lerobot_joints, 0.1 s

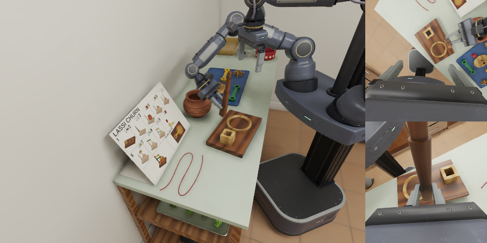R joints 24 59 23 69 -3 85 -116, 487 -170 169, -45 60 -66, 86 49 -14, 27. L joints -41 37 0 67 -15 90 43, 444 -44 429, 0 0 -100, 0 -100 0, 110. Torso joints 564. Base. Camera 889 613 781, -19 -76 -63, -95 31 -9
{"right_j1.pos": 24.0, "right_j2.pos": 59.4, "right_j3.pos": 23.3, "right_j4.pos": 68.9, "right_j5.pos": -3.1, "right_j6.pos": 84.6, "right_j7.pos": -115.9, "right_grip.pos": 25, "left_j1.pos": -41.2, "left_j2.pos": 36.7, "left_j3.pos": -0.4, "left_j4.pos": 67.2, "left_j5.pos": -14.9, "left_j6.pos": 89.6, "left_j7.pos": 42.7, "left_grip.pos": 100, "t1.pos": 564.4, "forward.pos": 0.0, "left.pos": 0.0, "turn_left.pos": 0.0}

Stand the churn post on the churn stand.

{"right_j1.pos": 20.3, "right_j2.pos": 66.1, "right_j3.pos": 26.4, "right_j4.pos": 62.1, "right_j5.pos": -1.2, "right_j6.pos": 87.9, "right_j7.pos": -117.8, "right_grip.pos": 0, "left_j1.pos": -41.2, "left_j2.pos": 36.7, "left_j3.pos": -0.4, "left_j4.pos": 67.2, "left_j5.pos": -14.8, "left_j6.pos": 89.6, "left_j7.pos": 42.8, "left_grip.pos": 100, "t1.pos": 564.4, "forward.pos": 0.0, "left.pos": 0.0, "turn_left.pos": 0.0}
